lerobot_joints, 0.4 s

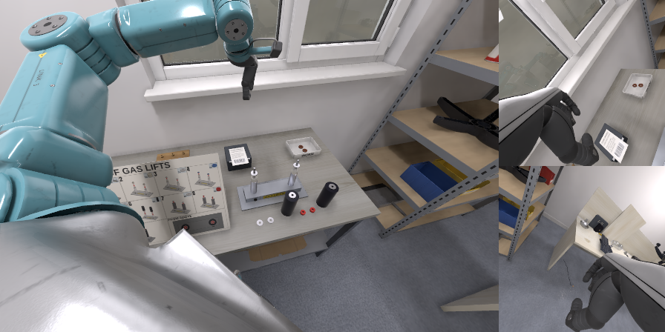R joints 94 58 -89 107 -126 104 -70, 503 -379 280, 0 0 -100, 41 -91 0, 22, tips 16 21 106, 17 72 108, 6 44 74. L joints 121 59 -100 106 70 -87 72, 529 341 407, 0 0 -100, -89 -46 0, 25, tips 16 -19 106, 16 -75 107, 6 -43 74. Torso joints 335. Base. Head 36 48. Camera 122 46 639, 54 39 -74, 59 -81 0
{"right_j1.pos": 93.6, "right_j2.pos": 57.9, "right_j3.pos": -88.7, "right_j4.pos": 106.7, "right_j5.pos": -125.8, "right_j6.pos": 104.3, "right_j7.pos": -69.6, "right_grip.pos": 23, "right_thumb_x.pos": 16.3, "right_thumb_y.pos": 20.9, "right_thumb_z.pos": 106.3, "right_index_x.pos": 16.8, "right_index_y.pos": 72.4, "right_index_z.pos": 107.8, "right_middle_x.pos": 6.4, "right_middle_y.pos": 43.6, "right_middle_z.pos": 74.2, "left_j1.pos": 121.0, "left_j2.pos": 59.4, "left_j3.pos": -99.6, "left_j4.pos": 105.8, "left_j5.pos": 70.0, "left_j6.pos": -87.1, "left_j7.pos": 72.2, "left_grip.pos": 26, "left_thumb_x.pos": 16.3, "left_thumb_y.pos": -19.3, "left_thumb_z.pos": 106.4, "left_index_x.pos": 16.4, "left_index_y.pos": -74.6, "left_index_z.pos": 107.3, "left_middle_x.pos": 6.3, "left_middle_y.pos": -43.4, "left_middle_z.pos": 74.5, "t1.pos": 334.9, "forward.pos": 0.0, "left.pos": 0.0, "turn_left.pos": 0.0, "pan.pos": 35.9, "tilt.pos": 47.9}

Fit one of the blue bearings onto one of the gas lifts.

{"right_j1.pos": 93.7, "right_j2.pos": 57.8, "right_j3.pos": -88.6, "right_j4.pos": 106.8, "right_j5.pos": -125.7, "right_j6.pos": 104.5, "right_j7.pos": -69.6, "right_grip.pos": 23, "right_thumb_x.pos": 16.2, "right_thumb_y.pos": 20.9, "right_thumb_z.pos": 106.3, "right_index_x.pos": 16.9, "right_index_y.pos": 72.5, "right_index_z.pos": 107.7, "right_middle_x.pos": 6.4, "right_middle_y.pos": 43.6, "right_middle_z.pos": 74.3, "left_j1.pos": 119.2, "left_j2.pos": 61.3, "left_j3.pos": -100.3, "left_j4.pos": 107.3, "left_j5.pos": 68.0, "left_j6.pos": -85.8, "left_j7.pos": 74.5, "left_grip.pos": 26, "left_thumb_x.pos": 16.2, "left_thumb_y.pos": -19.6, "left_thumb_z.pos": 106.4, "left_index_x.pos": 16.5, "left_index_y.pos": -74.7, "left_index_z.pos": 107.3, "left_middle_x.pos": 6.3, "left_middle_y.pos": -43.4, "left_middle_z.pos": 74.5, "t1.pos": 334.8, "forward.pos": 0.1, "left.pos": 0.0, "turn_left.pos": 0.0, "pan.pos": 35.8, "tilt.pos": 47.9}
